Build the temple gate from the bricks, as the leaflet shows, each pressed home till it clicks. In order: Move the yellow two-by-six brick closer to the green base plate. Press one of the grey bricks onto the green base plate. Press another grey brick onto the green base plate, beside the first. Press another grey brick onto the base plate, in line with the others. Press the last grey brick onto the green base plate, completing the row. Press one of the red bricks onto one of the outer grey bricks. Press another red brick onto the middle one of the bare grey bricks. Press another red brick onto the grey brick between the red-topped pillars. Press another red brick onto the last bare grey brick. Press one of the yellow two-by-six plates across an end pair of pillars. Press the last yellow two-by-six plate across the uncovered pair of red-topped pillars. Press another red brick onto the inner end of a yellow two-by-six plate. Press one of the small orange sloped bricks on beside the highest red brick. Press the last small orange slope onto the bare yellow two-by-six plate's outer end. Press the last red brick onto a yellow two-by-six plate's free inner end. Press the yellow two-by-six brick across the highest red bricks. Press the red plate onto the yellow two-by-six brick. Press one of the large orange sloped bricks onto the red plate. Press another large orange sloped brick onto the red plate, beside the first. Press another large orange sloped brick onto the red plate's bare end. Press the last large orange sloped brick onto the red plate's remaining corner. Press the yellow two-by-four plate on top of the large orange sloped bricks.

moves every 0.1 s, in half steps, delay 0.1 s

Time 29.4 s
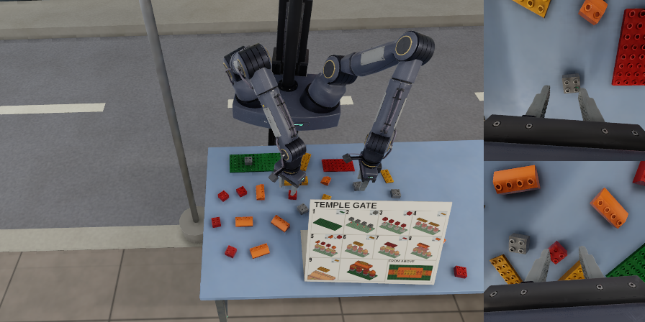C551 R542787448499600500430499571045e509672494 L615787455499600500509500600045e634665497

R559504432499534499500 L607502483500506500500
R548502446499528499500 L603502484500506500500
R530502465500520500500 L592502485
R514500485 L575500491499504499500
L549498494
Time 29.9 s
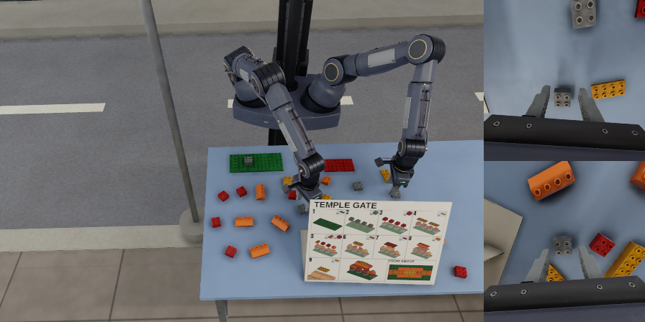C551 R555788434500600501450499586045e521685489 L642789451499600500514500599045e646670502

L521498498
hold
hold
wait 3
R496498502
L497496500
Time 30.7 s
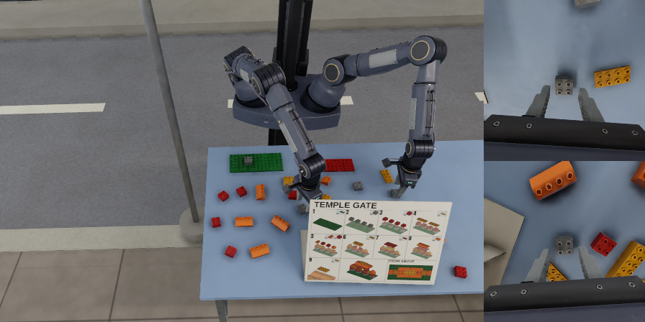C551 R555788434500600501450499586045e521686489 L646789450499600499515501599045e648672503

hold
hold
hold
R497518503 L500504503500490500500
R496534502497502500500 L500512503501484499500
R496540502 L499524501501486499500
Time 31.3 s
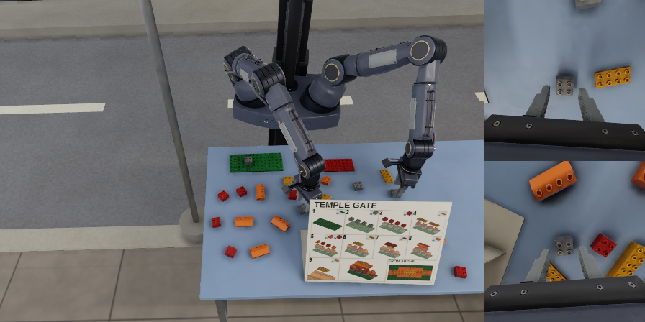C551 R555789433500600501450499586045e521686489 L646789450499600499512501599045e648672503

R499530501 L497530503
R499516501 L499528504
L499522501
L499510501
hold
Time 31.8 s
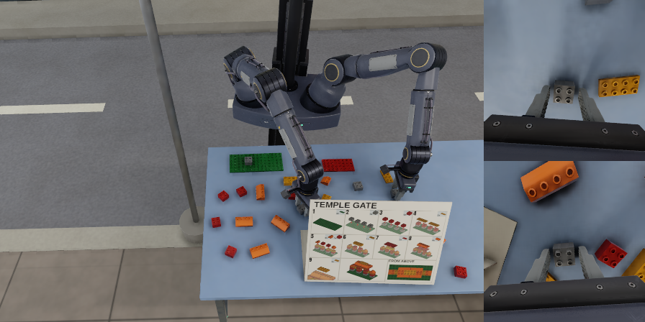C551 R554796433500600500450500587045e522690488 L646796450500600500506500600045e648676499

hold
hold
R500498503500500500460 L499498501500500500460
R500498503500500500460 L499498501500500500460
R500498503500500500460 L499498501500500500460
R497498503500500500463 L499498501500500500460
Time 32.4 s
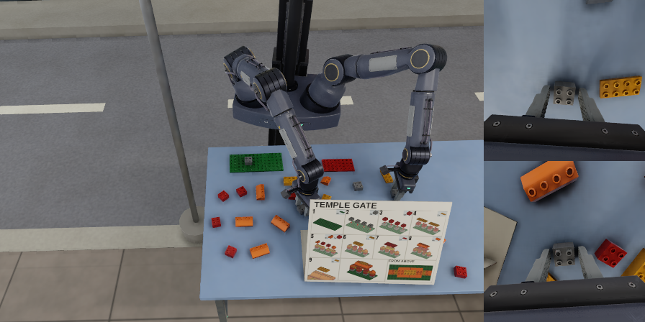C551 R554796433500600500450500587037e522690488 L646796450500600500506500600040e648676499

hold
hold
R496486502 L496486504
R489462503500504500500 L490462505
R466450509500512500500 L469450512
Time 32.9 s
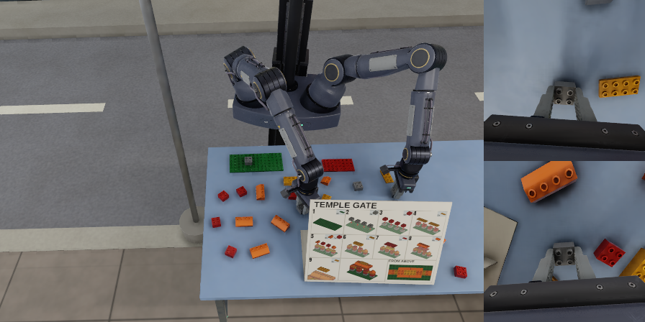C551 R554794433500600500451500587030e522690488 L646795450500600500506500600030e648675499

R428458518500520500500e448448511 L436456522500498500500
R399476523501526499500e435450510 L408470531
R389488524501528499500e434456512 L395482536500498500500
R388496526500530500500 L396492537
R386498527500530500500 L395496538500498500500e460482487
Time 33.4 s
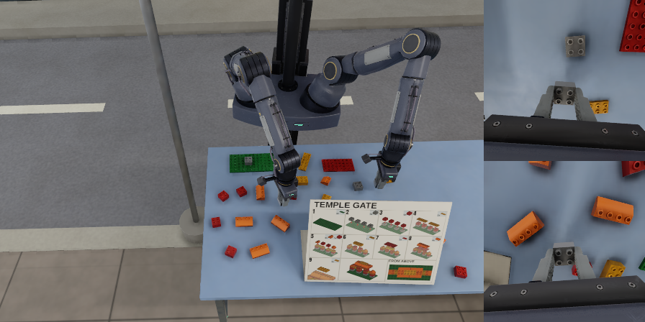C551 R533787438500600500469500595030e510677491 L626786456500600500505500600030e640665502

R386498527500528500500 L392494539500498500500
R388498526500528500500 L389494539
R402498523500524500500 L394494537500498500500
R419498519500520500500 L394496537500496500500
R445498514500514500500 L394496537
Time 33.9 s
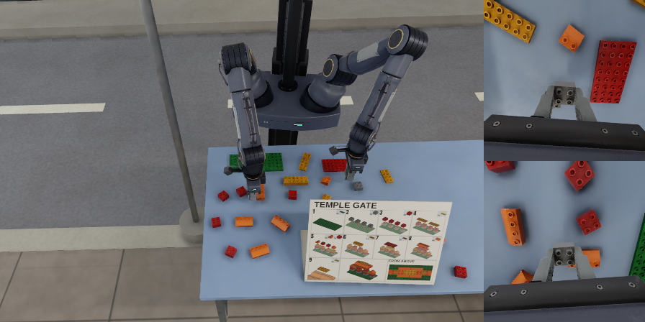C551 R506787444501600500493500600030e495670495 L599785466500600500503500600030e627660498

R473500508 L392494539
L392496539501498501500
L394496537
L392498539499498501500
L392498539499498501500
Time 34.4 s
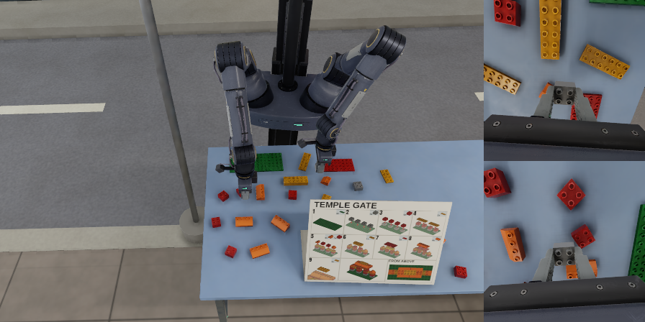C551 R501787445500600500497500600030e491669496 L572785475500600500501500600030e609658493

L394500537
L395500536501496501500
R501498501 L396502537
L392504539500498500500
L394506537500498500500
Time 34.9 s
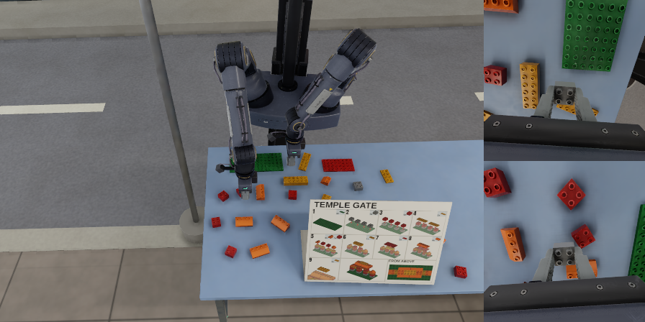C551 R501787445500600500497500600030e491669496 L544785484500600500499500600030e587659491

L396508537
L408508534499498501500
L426506526
L452502518
L478500509
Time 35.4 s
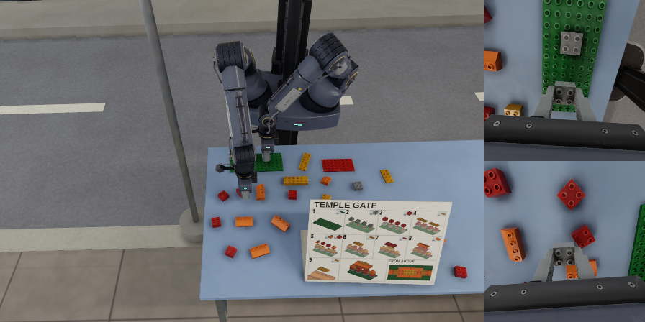C551 R501787445501600500497500600030e491669496 L521787492500600499497501600030e567664493

hold
hold
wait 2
R501498501 L503500500
R504498501 L504500501
hold
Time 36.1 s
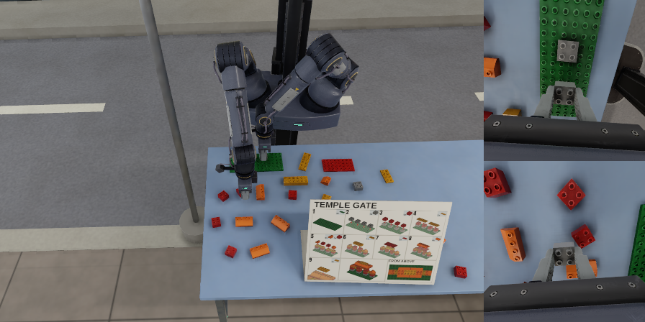C551 R501787445501600500497500600030e491669496 L519787493500600499497501600030e565665494

hold
hold
L501518501
L501534501
L501534501e484524485
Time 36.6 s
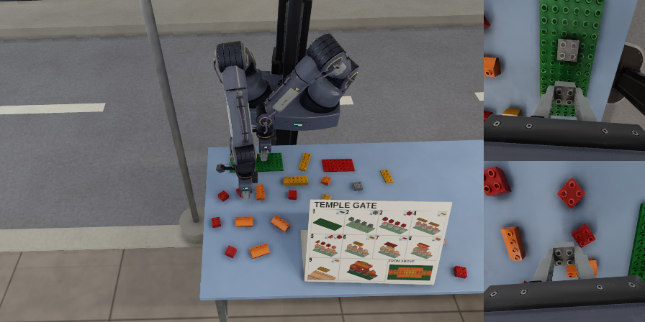C551 R501787445501600500497500600030e492669496 L520788493500600499497501600030e564665494

L501520501
L501516501
L501516501
L501518501
L501516501
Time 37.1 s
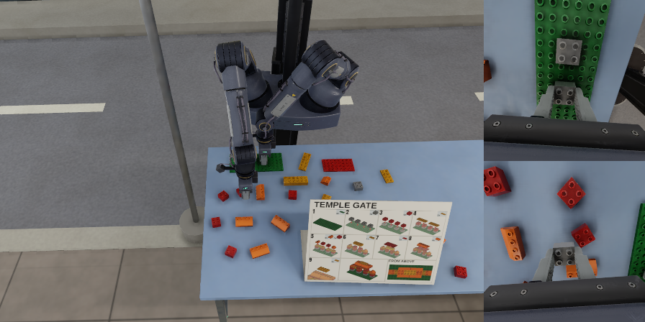C551 R501787445501600500497500600030e492669496 L520794493500600499497501600030e561669492

L501508501
L501500501
hold
hold
hold
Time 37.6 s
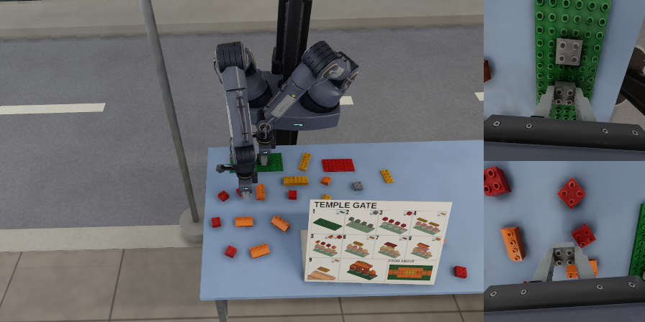C551 R501787445501600500497500600030e492669496 L520795493500600500497500600030e561669492

hold
L501498501500500500515
hold
hold
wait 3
L500496503
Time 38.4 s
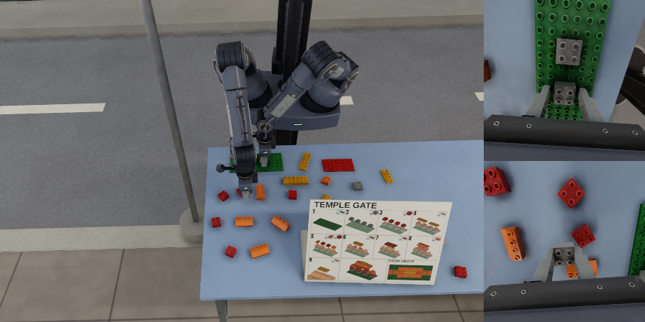C551 R501787445501600500497500600030e492669496 L520794493500600500497500600045e561669491

L501474501
R499498507 L508452500
R494494527 L542450487500498500500
R486490553 L574462477500496500500
R478490581 L598480466500496500500
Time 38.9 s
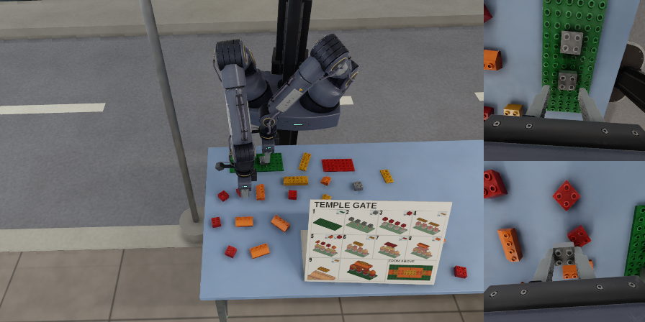C551 R500787449501600500497500600030e491667497 L525786491500600500496500600045e568664493

R473492598 L605494464500496500500
R471496607501500501500 L605502464500496500500
R469500614 L608504461500496500500
R469504614 L608504461500496500500
R471508607 L606504463499496499500
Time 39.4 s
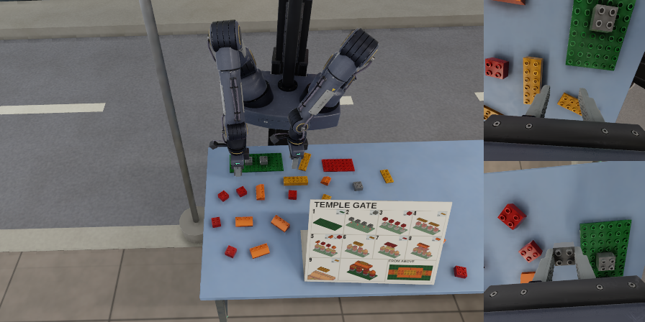C551 R493786475500600500497500600030e487657507 L552785481499600500493500600045e589659491

R476508590 L608504464499496499500
R481506567 L608504464500496500500
R488502539 L609506463500496500500
R496500516 L608506461500494500500
L604504463
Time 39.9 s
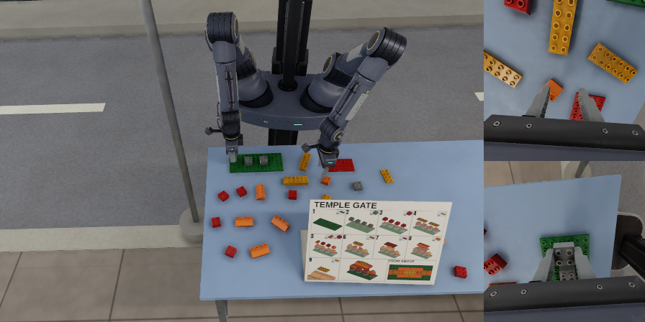C551 R488787492500600500497500600030e485653513 L579787471499600500489500599045e610659492

L605504464500496497500
L605504464500496497500
L598502466499496499500
L583502471
L562502478500498500500
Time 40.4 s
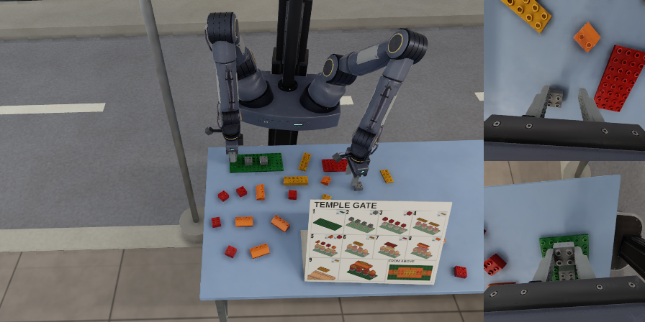C551 R488787492500600500497500600030e485653513 L606788462500600500486500599045e627662496

L535500489500498500500
hold
hold
hold
hold
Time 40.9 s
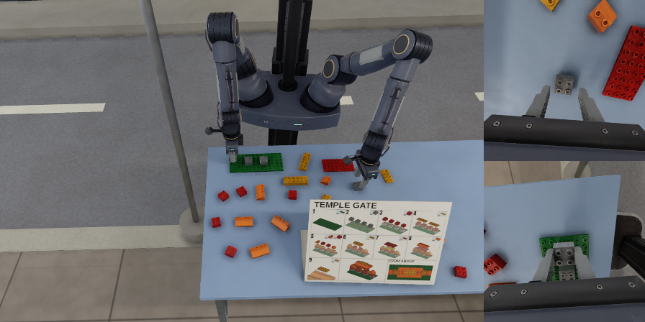C551 R488787492500600500497500600030e485653513 L612788460500600500485500599045e632664497

hold
hold
R497500503 L497498503
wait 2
L500500500
hold
R501510501 L499510501500502500500
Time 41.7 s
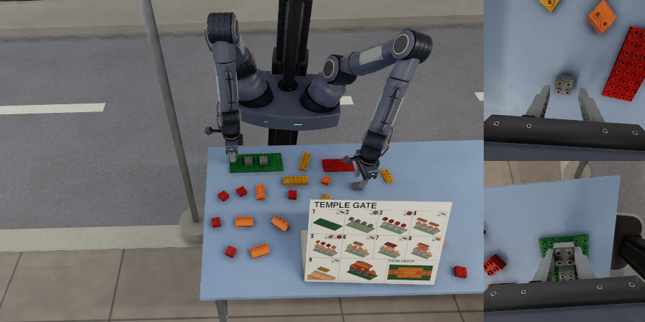C551 R488787492500600500497500600030e485653513 L612788460500600500485500599045e631664497

R501528501 L500526500500508500500
R501534501 L499536499500508500500
R501524501 L500534500
R501516501 L500522503
R499516501 L500510503
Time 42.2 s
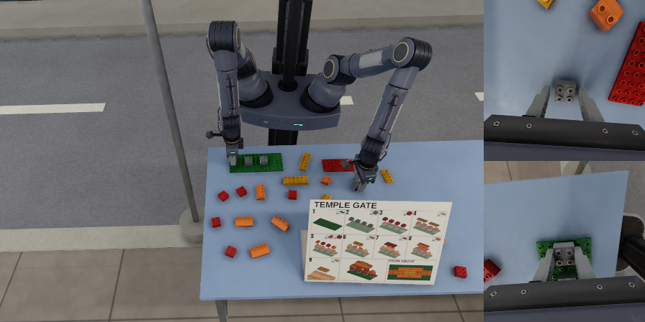C551 R488793492500600500497500600030e486658507 L612795459500600500489500599045e631668493

R499518501
R499518501
R499514501
R499504501
R499500501
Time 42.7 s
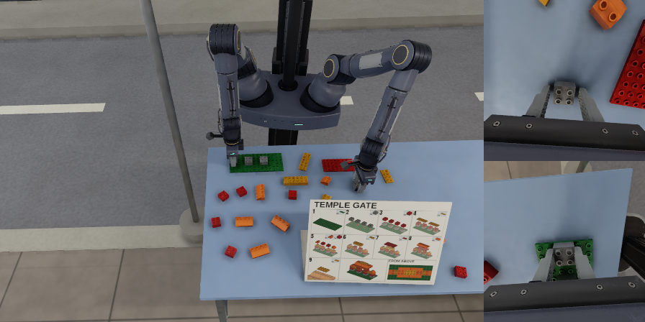C551 R488795492500600500497500600030e486659505 L612796459500600500489500599045e631669491

hold
hold
hold
hold
R500500503500500500515 L499498501500500500460
L499498501500500500460
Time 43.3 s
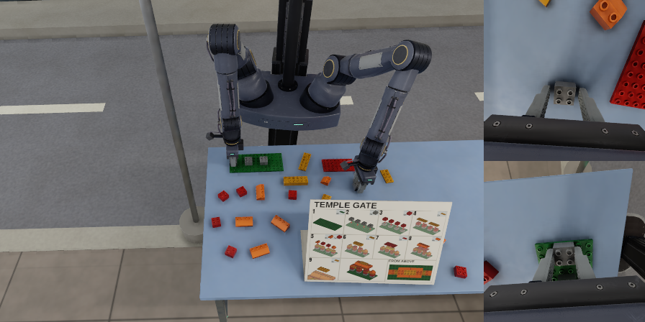C551 R488795492500600500497500600030e486659506 L612796459500600500489500599045e631669492

L499500501500500500460
L500500503499500499462
hold
hold
R499484501 L499488501500502500500
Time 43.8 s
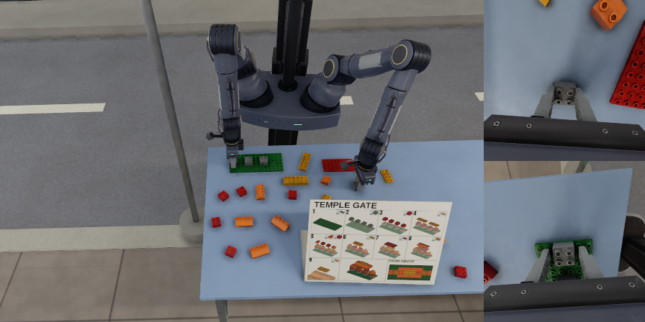C551 R488795492500600500497500600045e486659506 L612796459500600499489501599030e631668492

R500460500500498500500e487472537 L494466503
R505450480500488500500e483470542 L474452514
R512458443500474500500 L441454527500502500500
R519478413500464500500 L416468536
R521496402500462500500 L408482539500502500500
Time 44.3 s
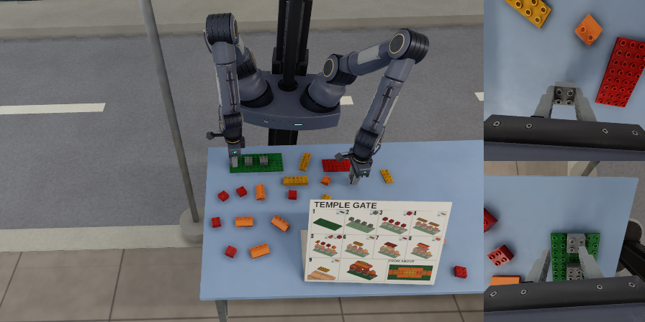C551 R490786484500600500485500599045e484654512 L604788463500600499490501600030e628663496

R524506399500460500500 L401490544500504500500
R524510399500460500500 L398492547e443492485
R521512410499466499500 L402494545501504501500e443494485
R519510427499472499500 L402494545e436496486
R513506452497480500500 L399496545
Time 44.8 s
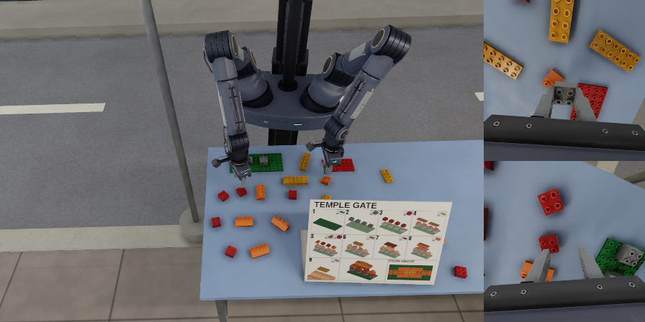C551 R496788459500600501454500589045e483663502 L579785474500600500493500600030e613658494

R505502480 L402496545500502500500
R501498496 L402498545500504500500
R501498501500500500500 L399502545500504500500
L401504544
L406508544500504503500
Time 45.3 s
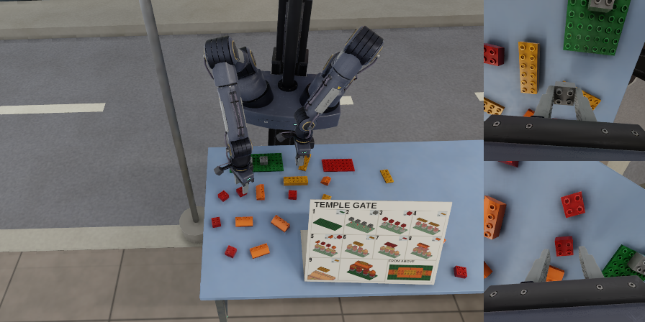C551 R497789454500600500448500585045e483666499 L553785485501600500495500600030e592658492

L416508539
L434508532
L457506520500502500500
L480504509
hold
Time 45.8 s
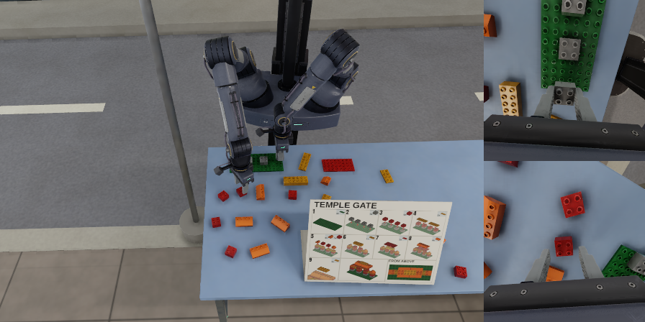C551 R497789454500600500448500585045e483667499 L536787493500600500498500600030e575661493

L501498501
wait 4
L503500500
hold
hold
hold
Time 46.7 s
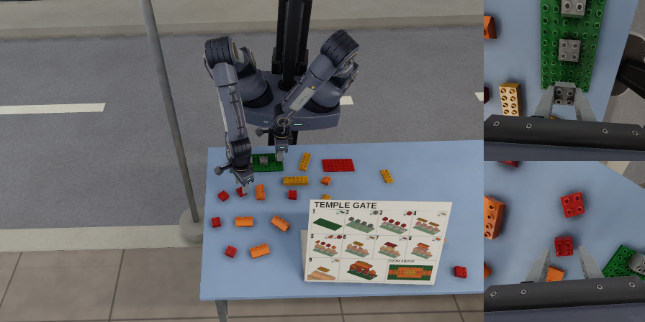C551 R497789454500600500448500585045e483667499 L536788492500600500498500600030e575661493

R501516501500502500500 L500516506
R501534501500504500500 L502532507
R501538501 L502532504
R501530501 L500520503
R501514501 L500516503
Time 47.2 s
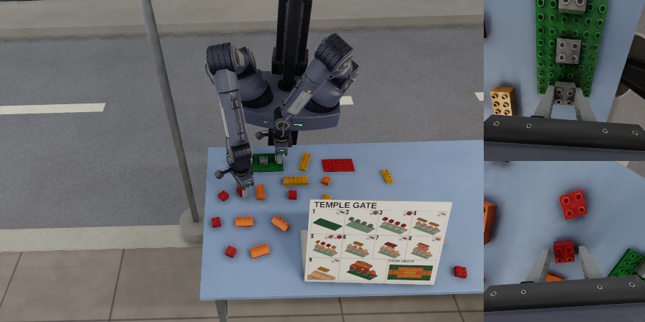C551 R497795454500600500450500586045e484670496 L536793493500600500498500600030e571664492

L500516503
L501520501
R500500500 L501522501
L501512501
L501500501
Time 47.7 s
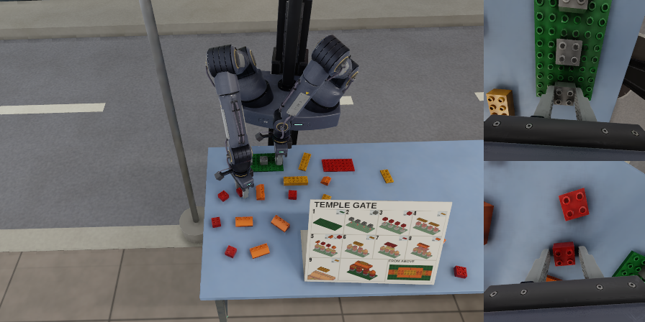C551 R497796454500600500449500586045e485671495 L536795493500600500498500600030e568665492

L501498501
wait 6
R501498501
hold
hold
R501498501500500500460 L501498501500500500515
R501498501500500500460
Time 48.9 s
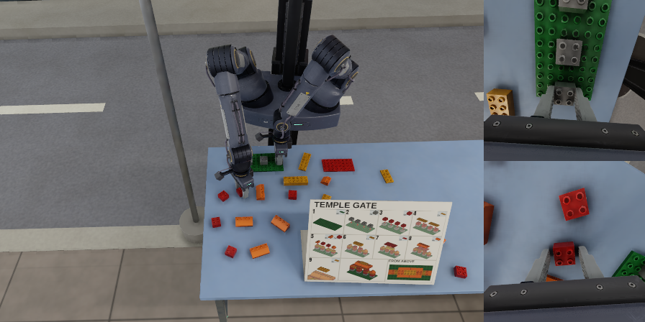C551 R497796454500600500449500586045e485671495 L536795493500600500498500600030e569665492

R501498501500500500460
R501500501500500500460
R501500501500500500469
hold
R499486504500502500500 L500488503
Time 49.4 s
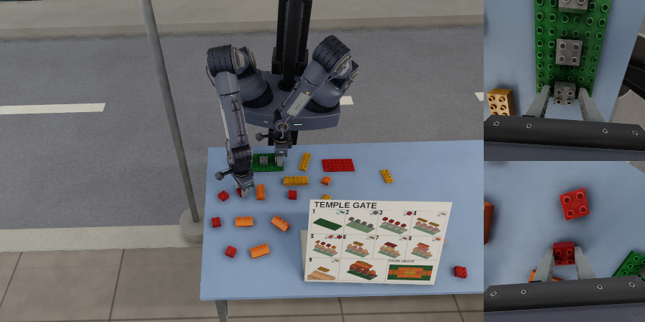C551 R497796454500600500450500586030e485671495 L536794493500600500498500600045e569665492

R496462507500506500500 L501466501
R478448523499514501500 L505452486
R452454548500526500500 L513456454500504500500
R440470575500534500500 L519472427500508500500
R446486595500536500500 L523490409500508500500
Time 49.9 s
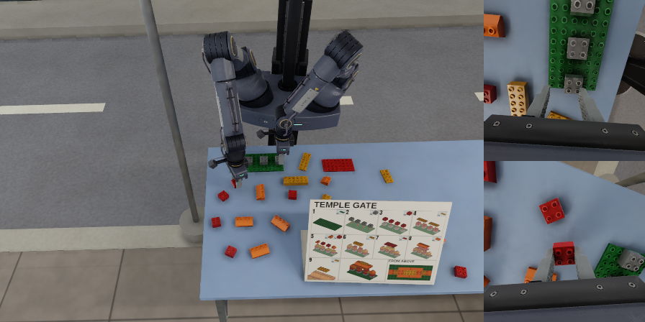C551 R490787461500600500462500592030e482664502 L538786487500600500500500600045e578661492

R472494608500536500500e490462546 L527502404500508500500
R496498612500536500500e507466539 L527508402500508500500
R513498600501532501500e522472529 L526510406499508501500
R519500581501526501500 L524510407499508501500
R517500555500518500500 L523508417500508500500
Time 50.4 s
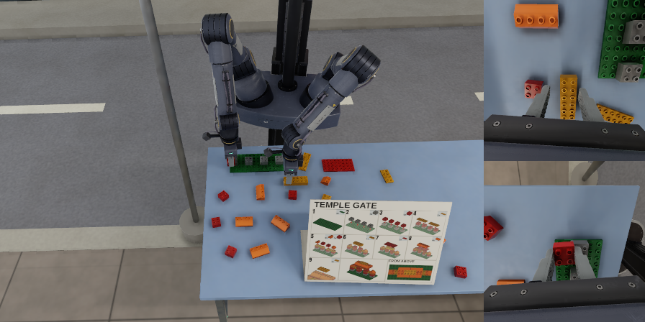C551 R487786487500600500491500600030e481654513 L544787462500600500507500600045e590668483

R508500527500508500500 L518506434499506499500
L512504459
L505500483497502500500
hold
hold
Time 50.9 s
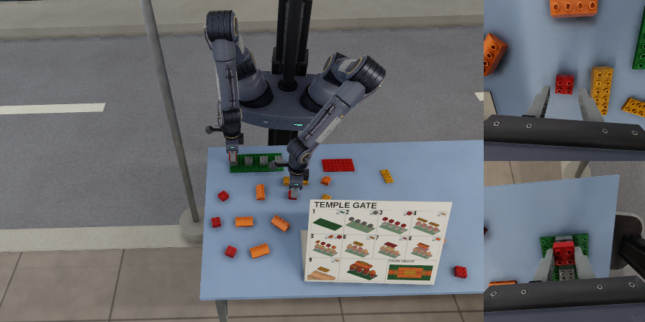C551 R488786492500600500497500600030e484652514 L547788450500600500511500599045e595674478

hold
L500500500
R501500501 L500502500
R501504501 L499518501
R503508500 L499534501500498500500
R501512501 L499538501
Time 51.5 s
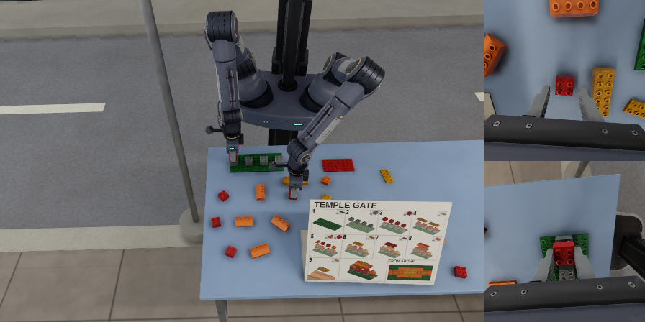C551 R488787492500600500497500600030e485653514 L547791450500600499511501599045e594675478

R501512501 L501528501
R500514503 L500516503
R501516501
R500518503
R500516503
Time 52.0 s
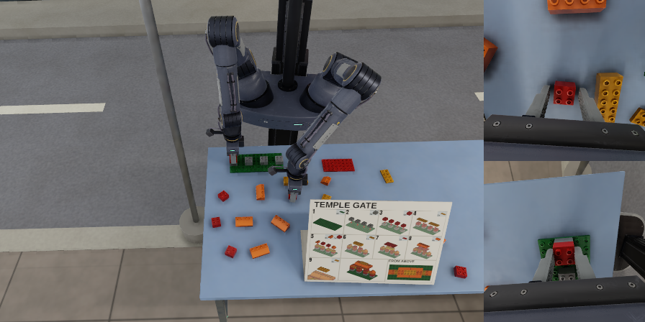C551 R489790492500600500497500600030e485655510 L547796450500600499510501599045e592679475

R500510503500500500500
R500502503
R500500503
hold
hold
hold
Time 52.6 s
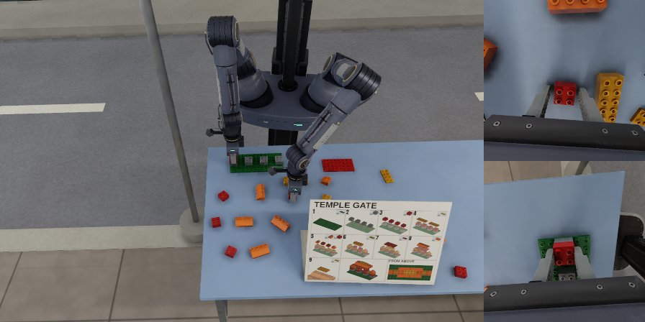C551 R489790492500600500497500600030e485655511 L547796450500600500510500599045e592679475

R500500503500500500515 L501498501500500500460
L501498501500500500460
L500498503500500500460
hold
R501498501 L500500503500500500460
L501500501500500500469
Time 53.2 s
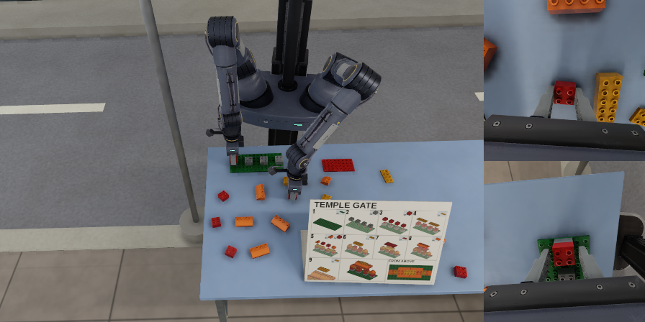C551 R488790492500600500497500600045e485655511 L547796450500600500510500599031e592679475

R501494501 L501496501
R500474500 L499476504
R498454493 L493456513500498500500
R493454463500496500500 L476450540500496500500
R487466427500494500500 L458458568500494500500
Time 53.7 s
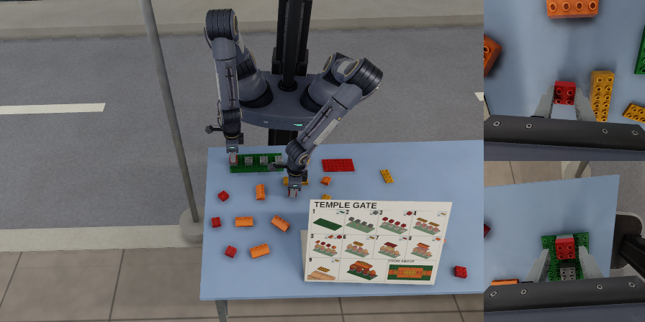C551 R488784490500600500497500600045e484652515 L546790452500600500509500600030e593676477

R479488403500494500500 L449474584500492500500e465470525
R477502393500494500500 L445482591500492500500
R479512395500494500500 L443488592500492500500
R479512395500494500500 L443488592501492501500
R479514395500492500500 L446490592501492501500
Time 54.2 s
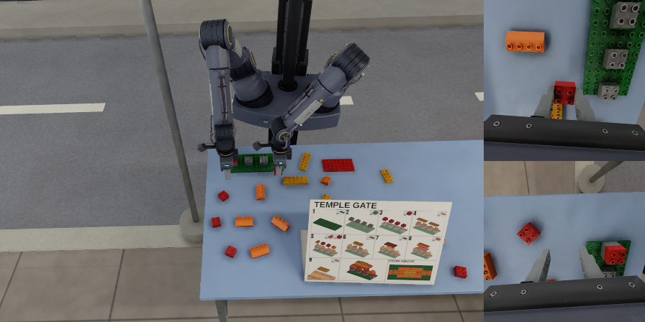C551 R483783465500600501491499600045e480657509 L532785473500600499503501600030e583667485

R478514392497492500500 L447490588501494501500
R479514395497494500500e487562449 L457492572500496500500
R479512395499494501500e487568449 L468494558500496500500
R479512395499494501500 L483496533
R482512400497494500500 L495498511
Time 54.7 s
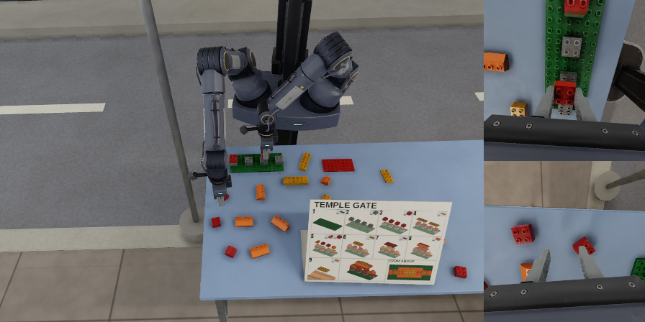C551 R477786437500600501485499599045e477673496 L521783492500600499498501600030e570663493

R485510414499494499500
R488506437
R493502466499498501500
hold
hold
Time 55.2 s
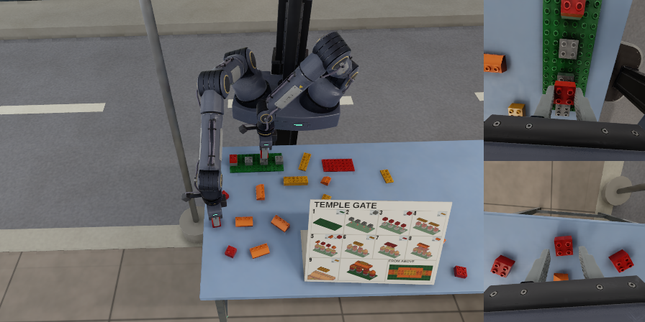C551 R473789420500600501482499598045e477688487 L520783492500600500498500600030e569663493

R501496501
hold
hold
R501518501 L502516504
R501534501 L502532504
R501540501 L502532504
